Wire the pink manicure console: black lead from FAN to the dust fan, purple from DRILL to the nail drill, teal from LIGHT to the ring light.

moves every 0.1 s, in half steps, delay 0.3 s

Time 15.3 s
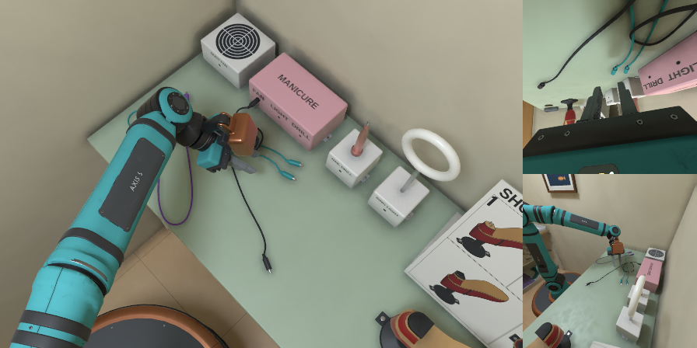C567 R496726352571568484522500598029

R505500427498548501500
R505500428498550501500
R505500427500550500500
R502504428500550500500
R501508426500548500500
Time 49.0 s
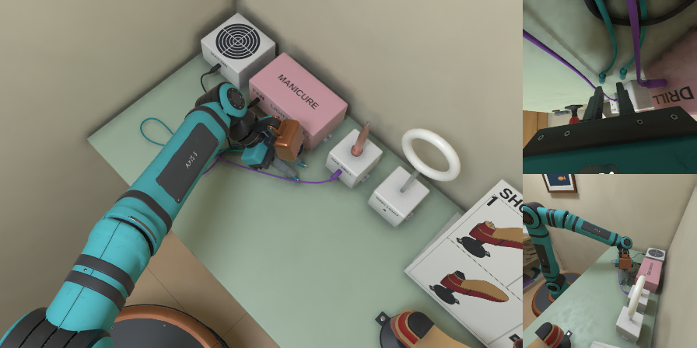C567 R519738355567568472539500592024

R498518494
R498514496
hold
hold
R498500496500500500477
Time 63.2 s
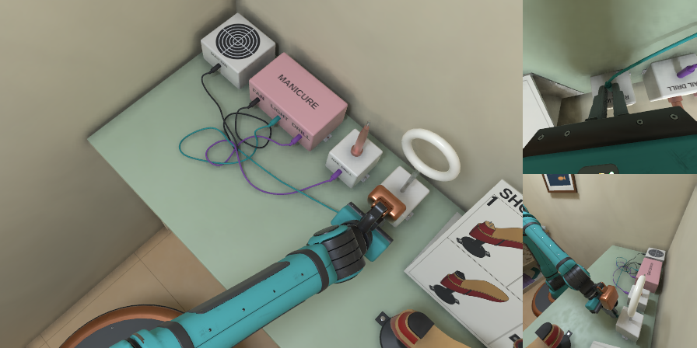C567 R562734325554568551432500573011

hold
hold
R501498501
R497498497
hold
hold
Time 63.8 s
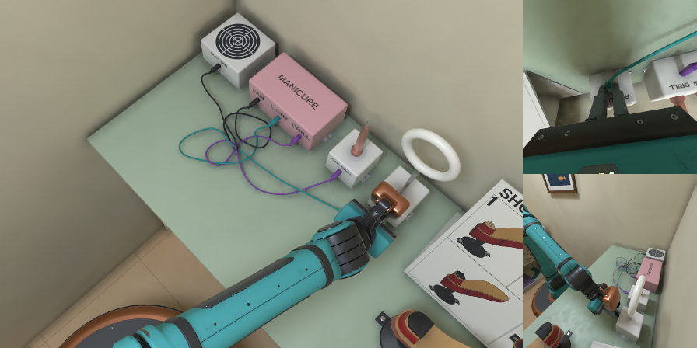C567 R563733327553568550431500573011

hold
R497496497500500500515
hold
hold
hold
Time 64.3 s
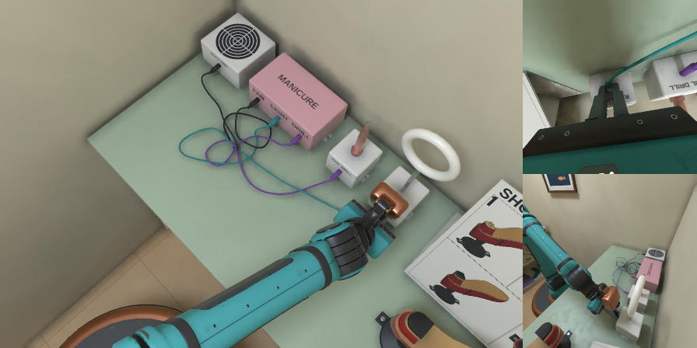C567 R563733327554567551432500573011

R499498499
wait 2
R496492496
R490484490
R476470488
R460460490500500500507
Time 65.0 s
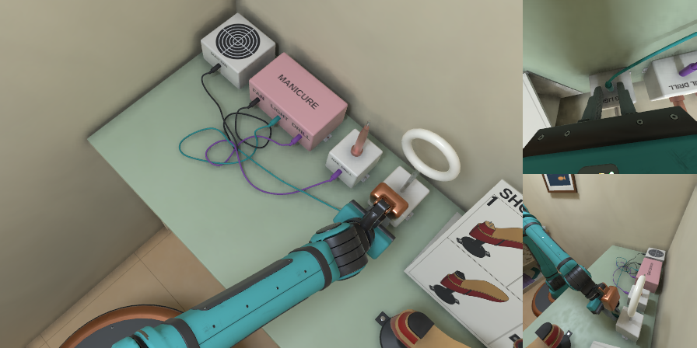C567 R563733326554568551432500573026

R439448498
R422442509500500500507
R407436520
R396434529500498500507
R392434533
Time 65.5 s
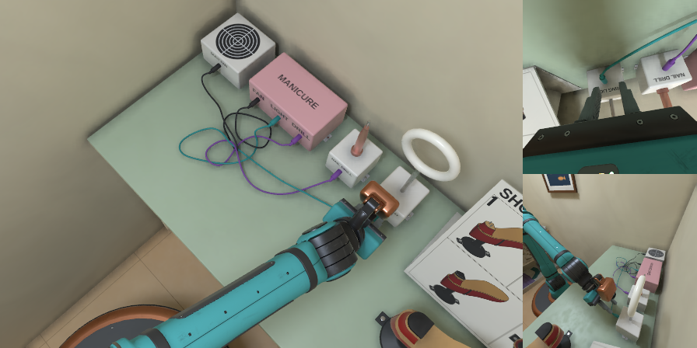C567 R555726325554567551432500573041

R389434536500500500508
R389434535500500500500
R389434536500500500507
R391436535
R391436535501498501506
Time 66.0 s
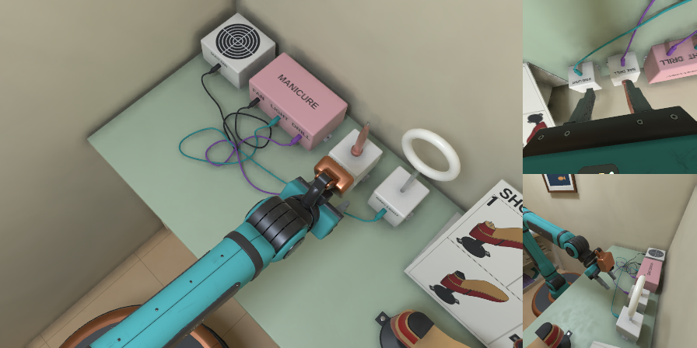C567 R533712332554567550432500573055

R398440533
R409446530
R431460523500500500500
R452470515
R473484508
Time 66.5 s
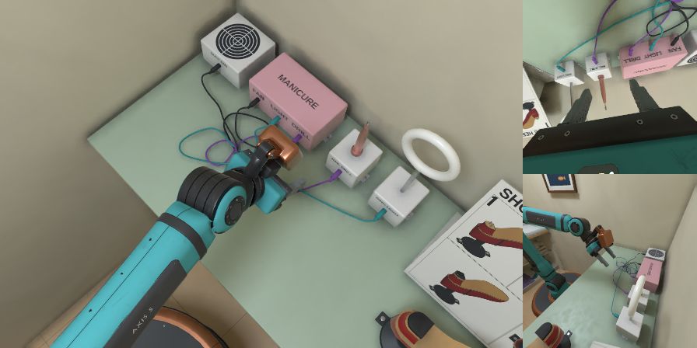C567 R509699339554567551431500573068

hold
hold
R499498499
hold
hold
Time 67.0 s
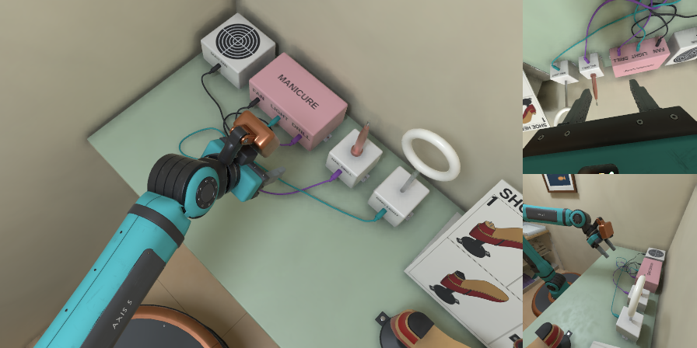C567 R502694342554567551432500573068

hold
hold
hold
hold
hold
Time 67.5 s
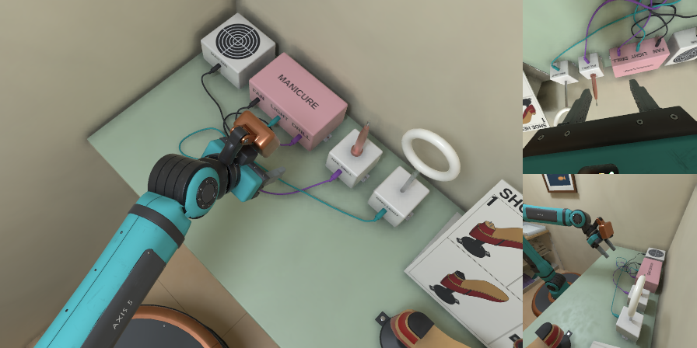C567 R502694342554567551431500573068

hold
hold
hold
hold
hold
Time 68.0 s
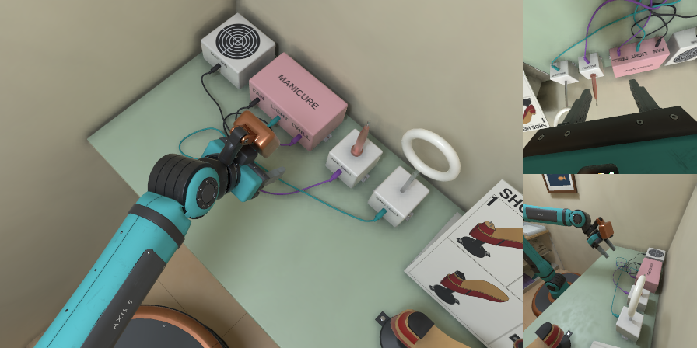C567 R502694342554567551431500573068

done
